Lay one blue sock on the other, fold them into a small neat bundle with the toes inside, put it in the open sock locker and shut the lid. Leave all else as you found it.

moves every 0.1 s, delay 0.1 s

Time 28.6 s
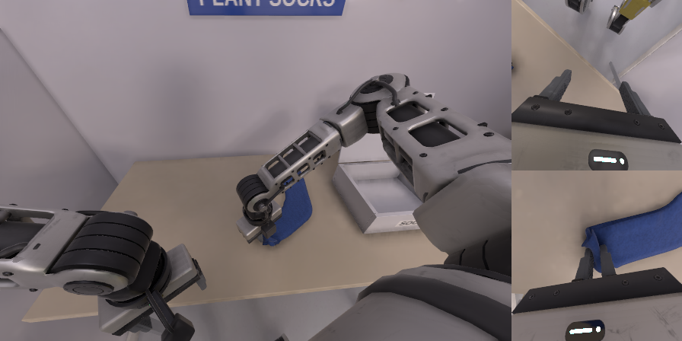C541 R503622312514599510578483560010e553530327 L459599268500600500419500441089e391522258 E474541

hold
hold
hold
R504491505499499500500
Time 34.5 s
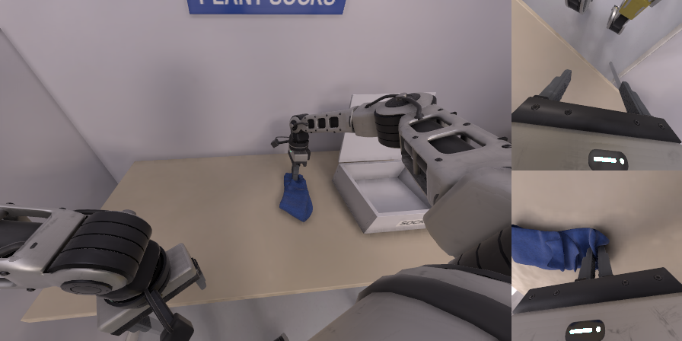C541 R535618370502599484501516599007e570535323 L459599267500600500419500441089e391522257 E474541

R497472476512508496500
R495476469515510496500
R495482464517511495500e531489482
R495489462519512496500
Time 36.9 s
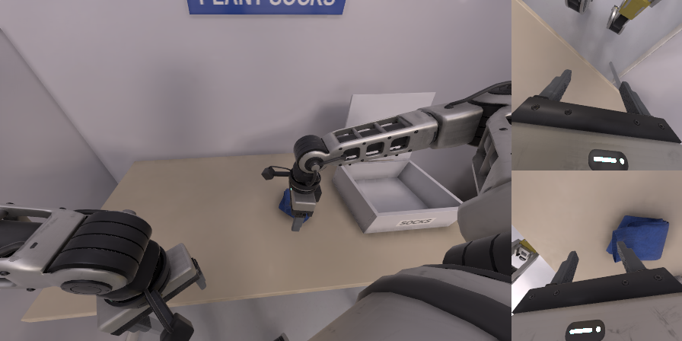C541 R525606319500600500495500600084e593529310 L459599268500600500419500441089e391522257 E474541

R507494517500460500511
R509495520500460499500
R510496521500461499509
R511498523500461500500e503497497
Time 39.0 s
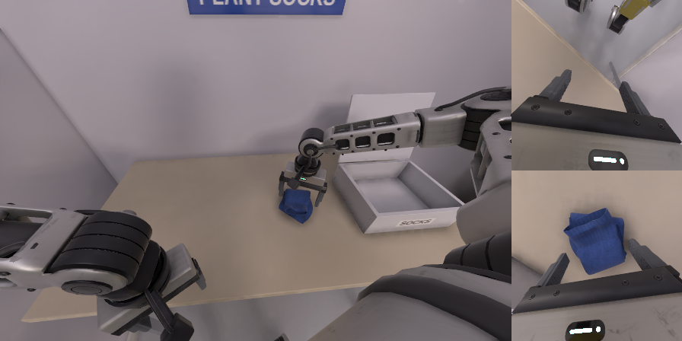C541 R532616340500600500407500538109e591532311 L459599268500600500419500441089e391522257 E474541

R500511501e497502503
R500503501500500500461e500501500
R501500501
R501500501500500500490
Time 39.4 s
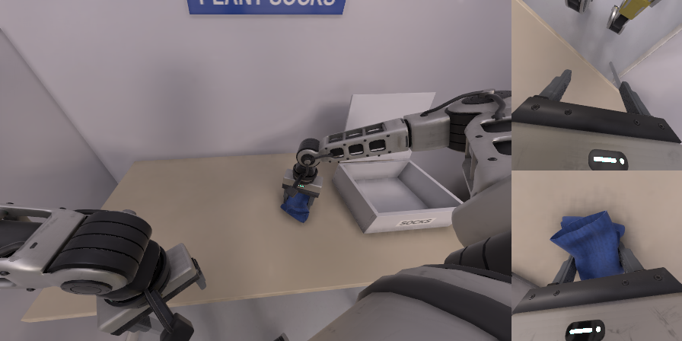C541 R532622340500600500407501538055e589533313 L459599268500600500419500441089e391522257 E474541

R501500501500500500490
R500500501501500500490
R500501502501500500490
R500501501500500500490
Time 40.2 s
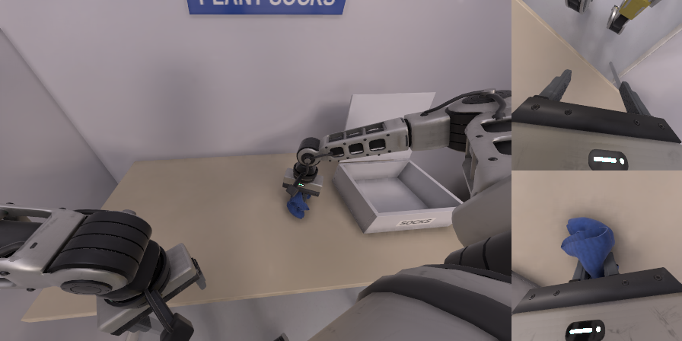C541 R533622341501600500407501538020e589533313 L459599268500600500419500441089e391522257 E474541

R503470501500500500490
R505464500500500500491
R511460501500503500491
R517459501500506500492
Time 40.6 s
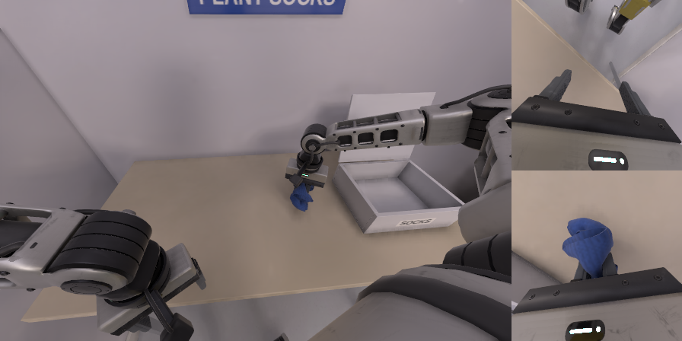C541 R534610341500600500407500538017e594530309 L459599268500600500419500441089e391522257 E474541

R520463501500508500500
R521469501500508500500
R517478502500507500500
R512487501499506500500
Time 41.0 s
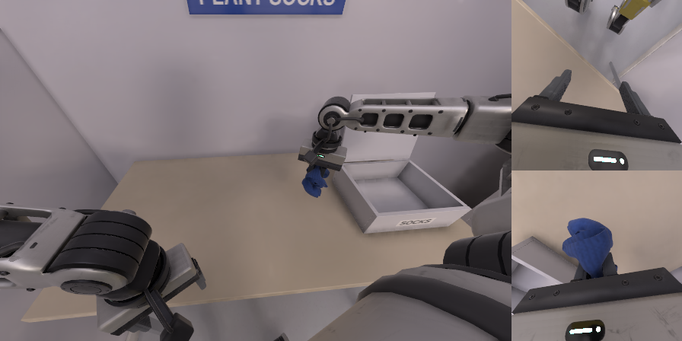C541 R542594341500600501411500546017e601529301 L459599268500600500419500441089e391522257 E474541

R506494501
hold
hold
hold
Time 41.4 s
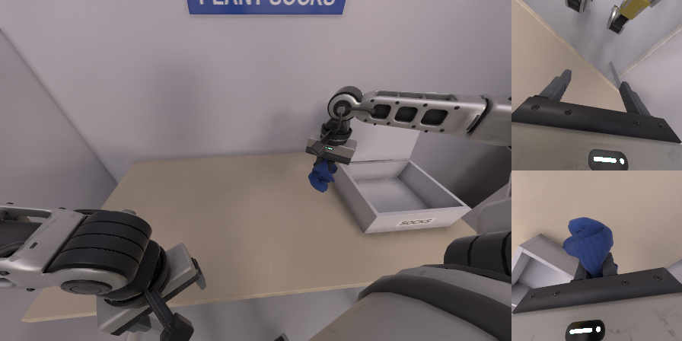C541 R545591341500600500414500550017e603529299 L459599268500600500419500441089e391522257 E474541

hold
R500500500500501500500
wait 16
R511497500500505500500
R523495501500511500500
R537493502500517500500
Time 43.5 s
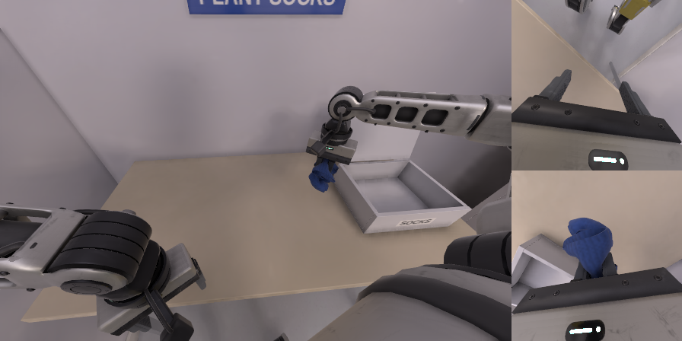C541 R547590341500600500415500553017e604530298 L459599267500600500419500441089e391522257 E474541

R547492503500521499500
R555494504500525499500
R559497504500528499500
R560501503500530500500e511516472
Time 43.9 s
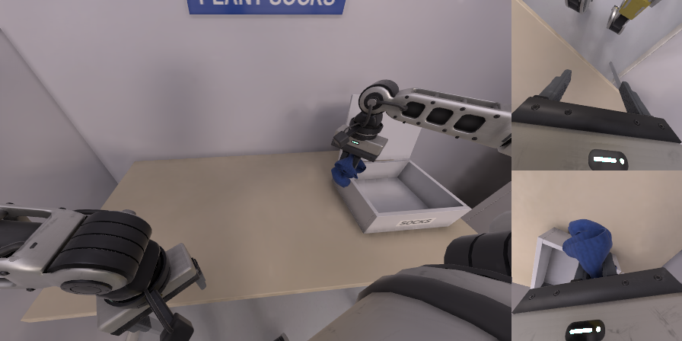C541 R565587343500600500434500575016e611534287 L459599268500600500419500441089e391522257 E474541

R559504503500531500500e509517475
R557509503500529500500
R555515503500526499500
R547524503500520499500
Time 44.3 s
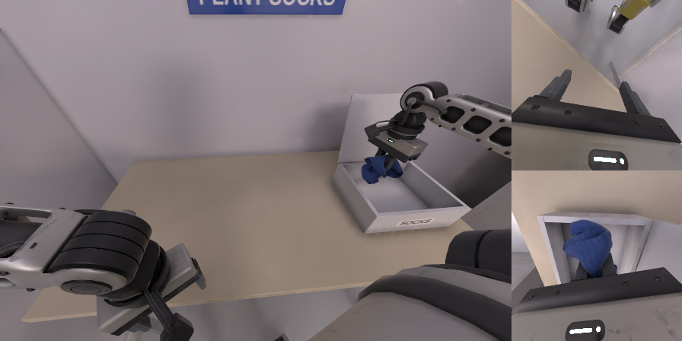C541 R590589343499600500471500596016e615541276 L459599268500600500419500441089e391522257 E474541

R537533502500513499500
R522540501501507499500e500504499
R508542501
R501538501
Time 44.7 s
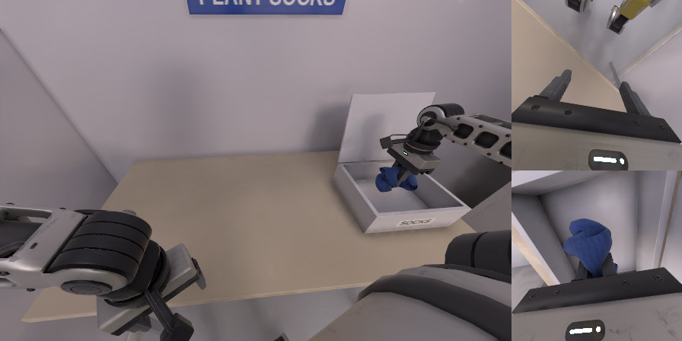C541 R606602344500600499492501600016e616542273 L459599268500600500419500441089e391522257 E474541

R500532500
R500525500
R499520500500500500533e498493510
Re499491506
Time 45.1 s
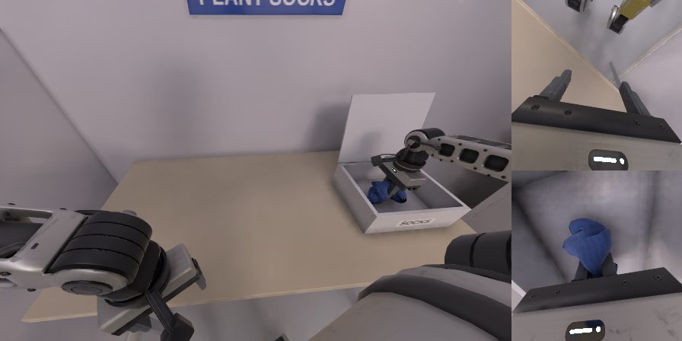C541 R607617344500600500492500600016e615541275 L459599268500600500419500441089e391522257 E474541

R499502500500501500540
R500498500500501501528
R500498500500500500536
R500498500
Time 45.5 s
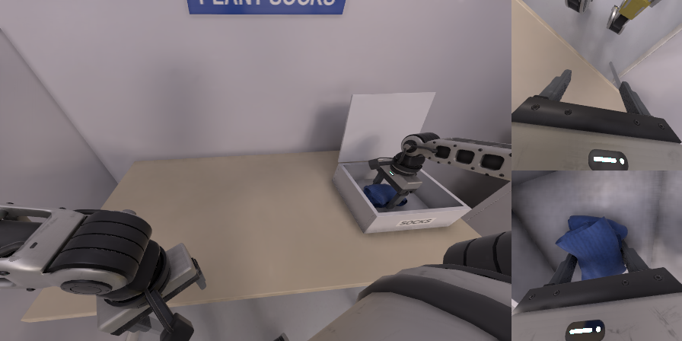C541 R607619344500600500492500600077e615538277 L459599268500600500419500441089e391522257 E474541

R500496500
R500487500
R500476500
R500467500
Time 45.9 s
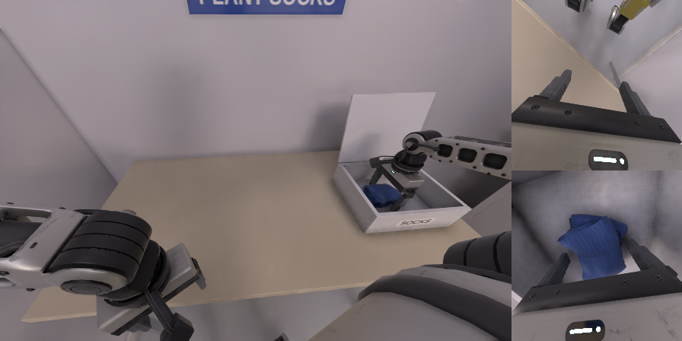C541 R607616344501600500492500600106e615539276 L459599268500600500419500441089e391522257 E474541

R500462500500500500492
R500458500
R500457500500500500490
R500465500e500502499
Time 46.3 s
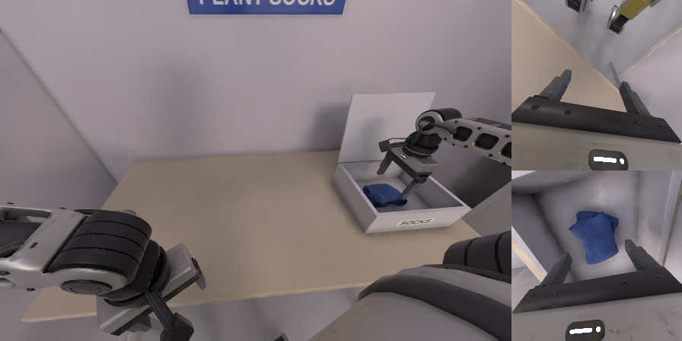C541 R607600344500600500492500600098e616539273 L459599268500600500419500441089e391522257 E474541

R499477500e499504503
R500489500e499502503
hold
R500500500
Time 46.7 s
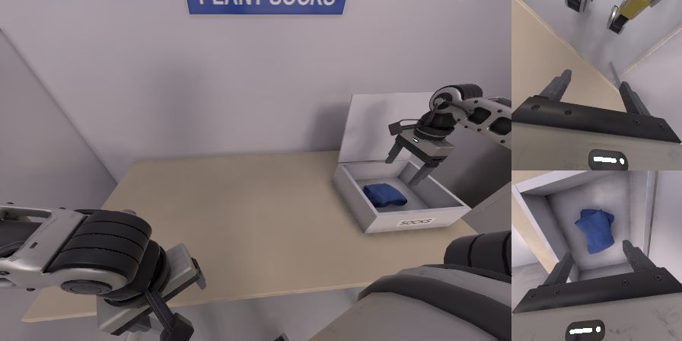C541 R607589344501600500492500600090e616540273 L459599268500600500419500441089e391522257 E474541

hold
hold
R497491501500500498495
R494481502501501496483
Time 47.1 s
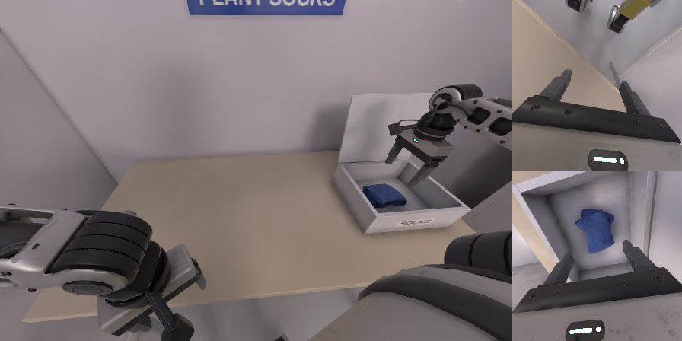C541 R607589344501600500492500600088e616540273 L459600268500600500419500441089e391522257 E474541

R491469505502501493500
R488460509502501491485
R486451515503501489500
R486449519503501488487
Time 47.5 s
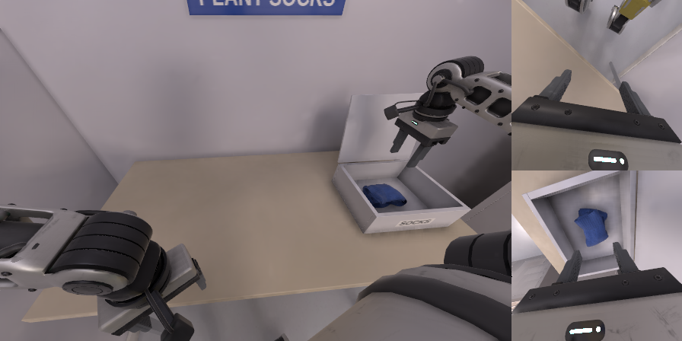C541 R602575347512599503493498600058e615538277 L459600268500600500419500441089e391522257 E474541

R491464515502501491500
R496483508501500495500
R499492505501500497500
R499493505501500497500
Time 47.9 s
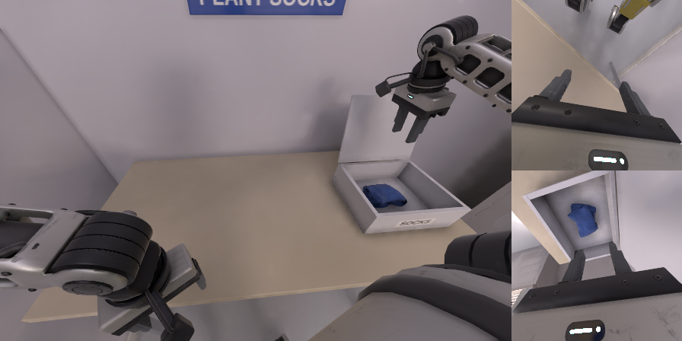C541 R599562352523597506494496600045e611533286 L459600268500600500419500441089e391522257 E474541

R498492505
R498492504500500498500
R499492504500500498500
R498493505501500498500
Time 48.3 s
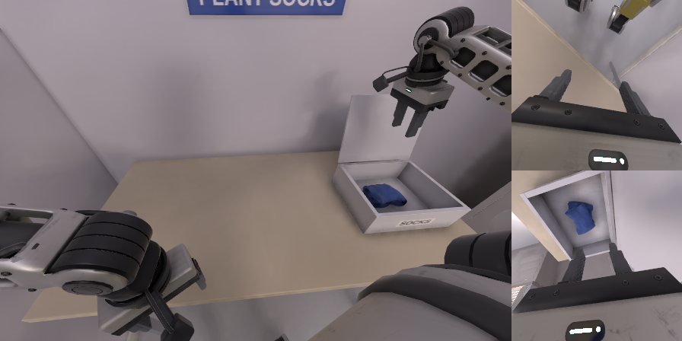C541 R598558355527596506494495600045e610531289 L459600268500600500419500441089e391522257 E474541

R497493505501500498500
R497493505501500497500
R499492504501500497500e496496506
R499491504500500497500
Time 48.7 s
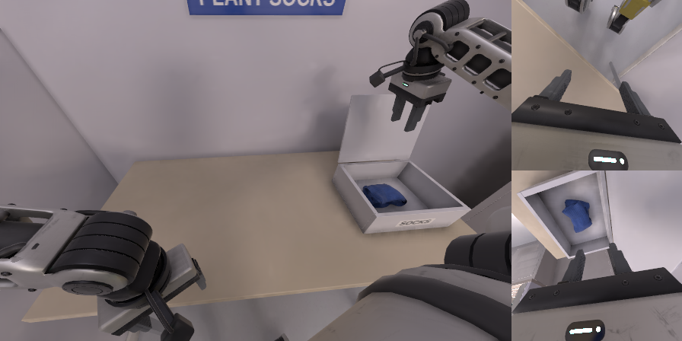C541 R597555357530595508493494600045e608530291 L459600268500600500419500441089e391522257 E474541

R499492504500500498489e497489503 Le500500499
R498483513502500495500e492481508
R497468526504500489488e482468518
R496462536504500486500e472463526
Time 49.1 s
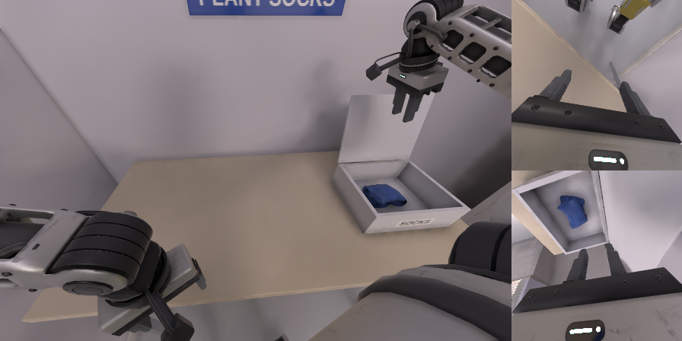C541 R597549361536593509493493599027e606526294 L459599268500600500419500441089e391522257 E474541

R495466543503500486500
R496478544502500490500
R496490542
R496501539
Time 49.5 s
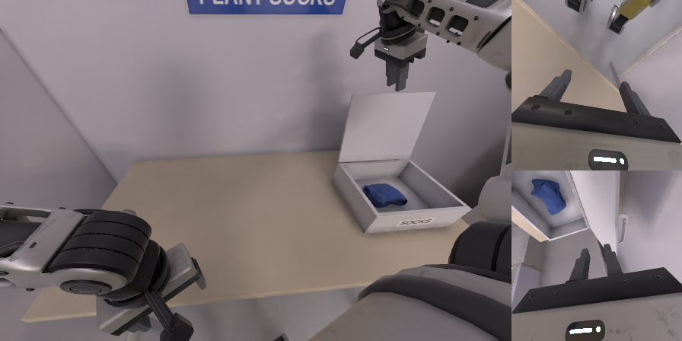C541 R595536378551585512492491599027e593511306 L459599268500600500419500441089e391522257 E474541

R496508538501499499500
R497511532
R498511524
R499508514
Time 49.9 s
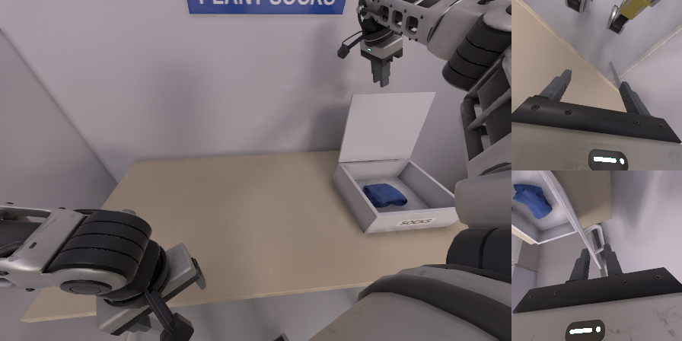C541 R594538393552584512492490599027e577509315 L459599267500600500419500441089e391522257 E474541

hold
hold
hold
R504508503
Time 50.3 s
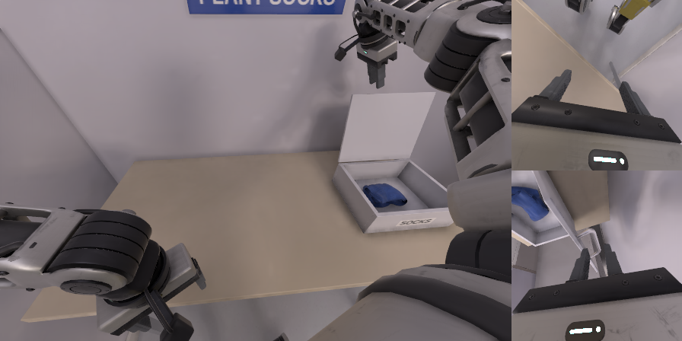C541 R594540395552585513491490599027e572510318 L459599268500600500419500441089e391522257 E474541

R509516506
R512522506
R513522505
R513520504
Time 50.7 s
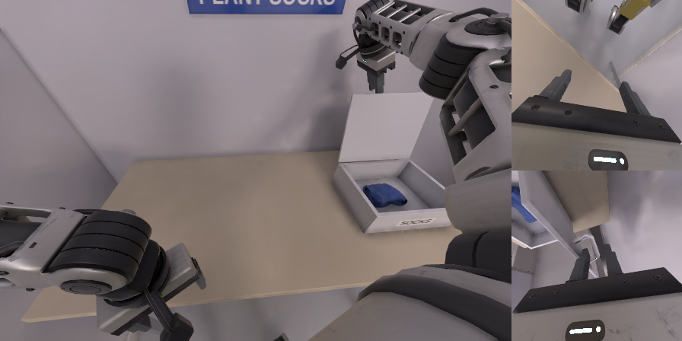C541 R598546397552585513491490599027e572513319 L459599268500600500419500441089e391522257 E474541

R511518503
R509516502
R509514501500500500484
R505508501
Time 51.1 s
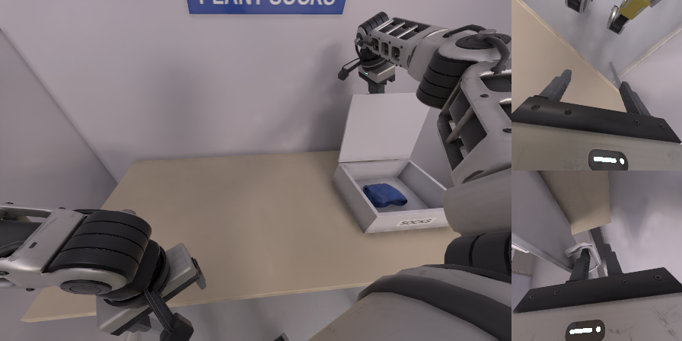C541 R603554398552585513491490599026e574516320 L459599268500600500419500441089e391522257 E474541

R503504504501499500493
R502504505
R502503503501499501500
R502498494502498503500
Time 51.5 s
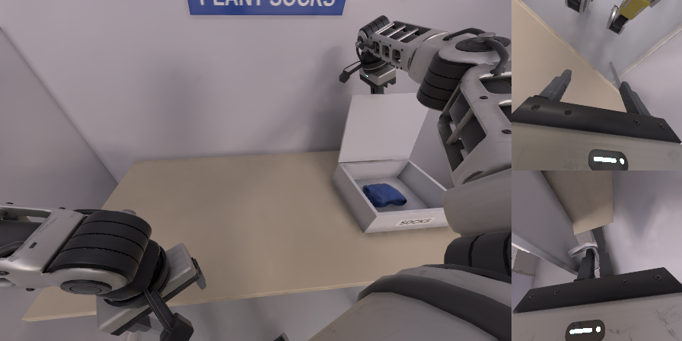C541 R603555397552585511493491599010e575517320 L459599268500600500419500441089e391522258 E474541

R503493482503498505497
R504489468503498508505
R505489459503497510500
R505493454503497511500
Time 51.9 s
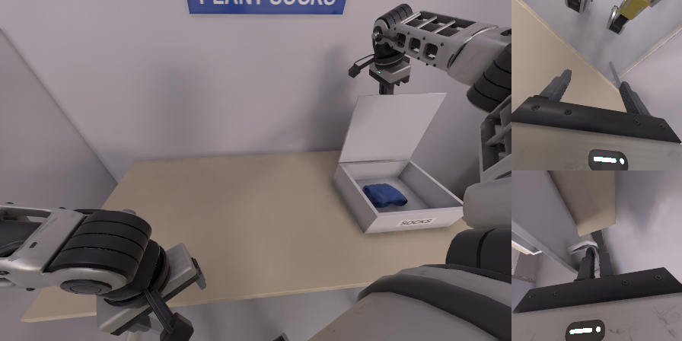C541 R604551388544588516493486599010e588516311 L459599268500600500419500441089e391522257 E474541

R505498450502497512500
R506503448502497513500
R506508447502497513500
R506515449502497511500
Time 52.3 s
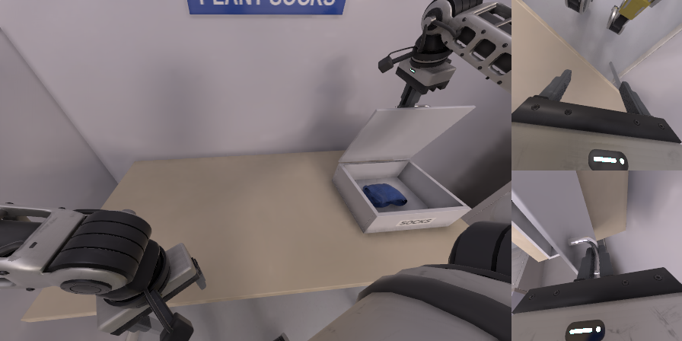C541 R605550367527594522493480598010e607526294 L459599268500600500419500441089e391522257 E474541

R506520451502497510500
R506526453501497507500
R506531456500498504500e509535457
R506535460e508523452
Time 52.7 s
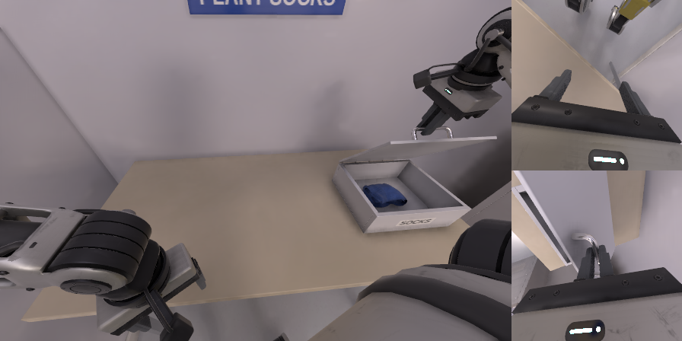C541 R606558346514596526493475597010e615544277 L459599268500600500419500441089e391522258 E474541

R506538465e507513449
R505538471e505505451
R505537476e502500457
R504533482e501495463
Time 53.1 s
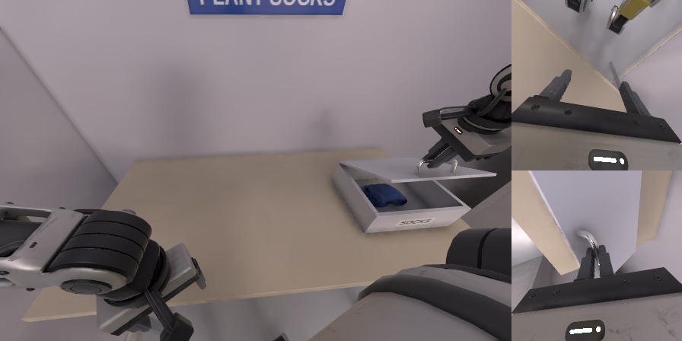C541 R608574330513596525493475597010e617551252 L459599268500600500419500441089e391522258 E474541

R504529487e499498472
R504525491e498503480
R504522494e497506487
R503518496
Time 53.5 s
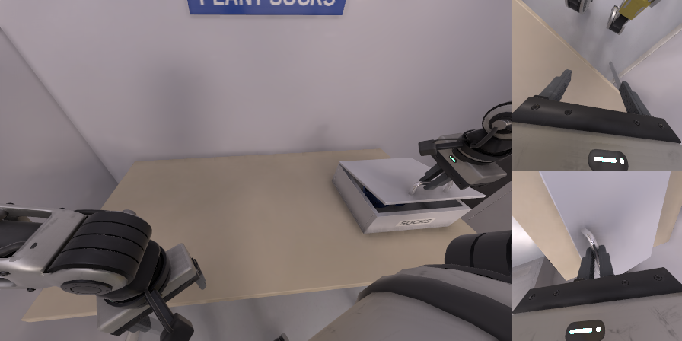C541 R608584325512596525493476597010e617551244 L459599268500600500419500441089e391522258 E474541

R503515498
R503514498
R503512499501499499522
hold
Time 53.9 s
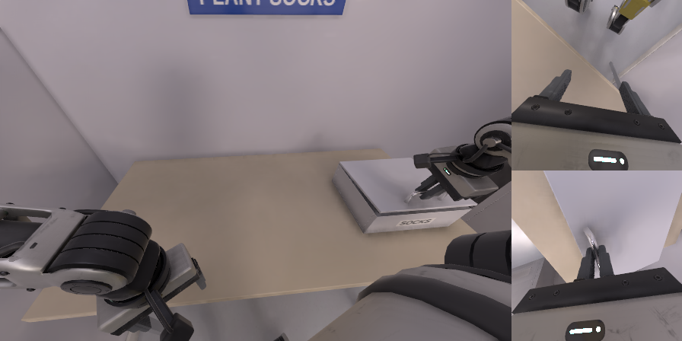C541 R608590323512596525492476597010e616552240 L459599268500600500419500441089e391522257 E474541

hold
R500500500
R500499499
R499492497
R497482495500500500509
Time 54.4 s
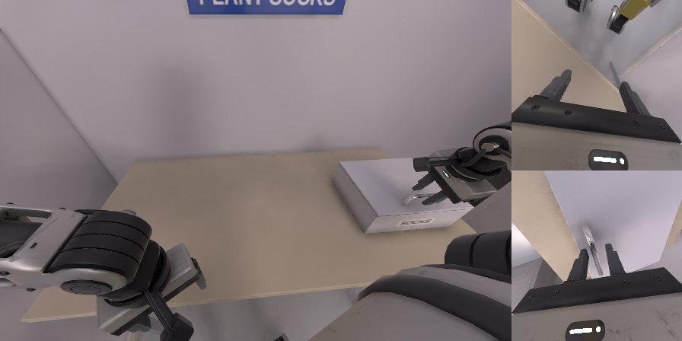C541 R609591323513596526492475596032e615553239 L459599268500600500419500441089e391522257 E474541

R497475495499500500500e501499504
R498471496498500500524
R499468497497500501500e505485510
R499467498495500503515e507474512
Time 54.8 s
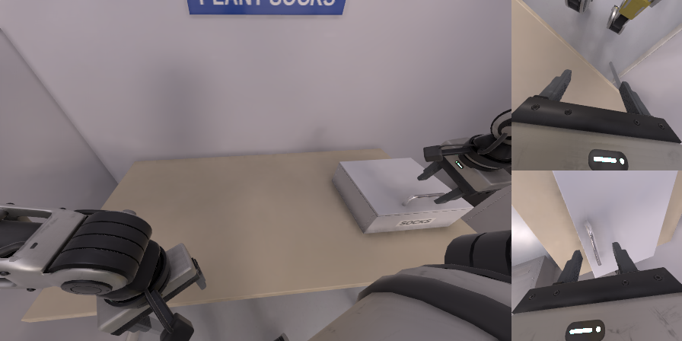C541 R608582321513596525492476597065e616552240 L459599268500600500419500441089e391522257 E474541

R499472499495500503500e506473511
R499481501496500502500e504479508
R499491501e502487504
R500497500e500496503
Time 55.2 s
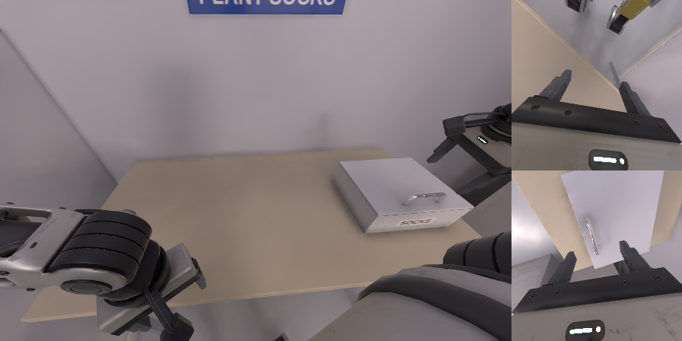C541 R607570320509598519492482598080e618541244 L459599268500600500419500441089e391522257 E474541

hold
hold
hold
hold
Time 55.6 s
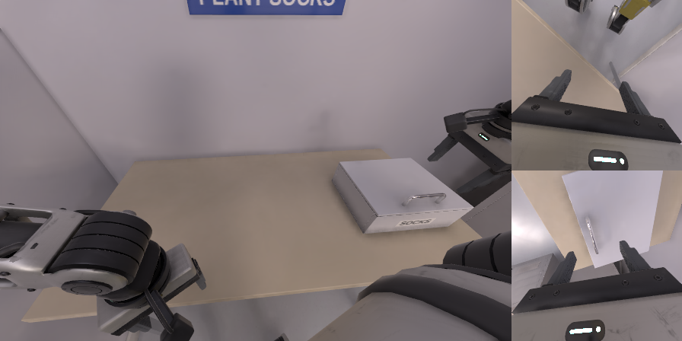C541 R607569320509598518493483598080e618541245 L459599268500600500419500441089e391522257 E474541

hold
hold
hold
hold
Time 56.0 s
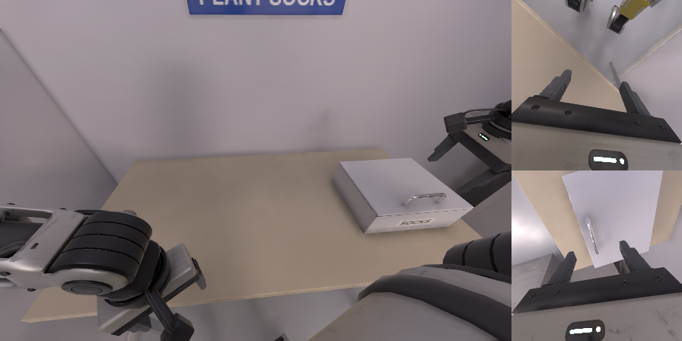C541 R607569320509598518493482598080e618541245 L459599268500600500419500441089e391522257 E474541

hold
hold
hold
hold
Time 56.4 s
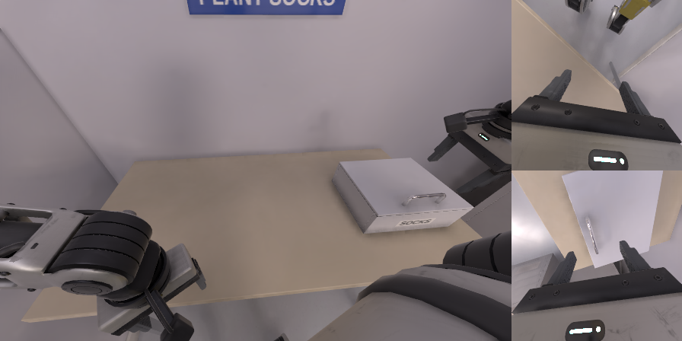C541 R607569320509598518493482598080e618541245 L459599268500600500419500441089e391522257 E474541

done
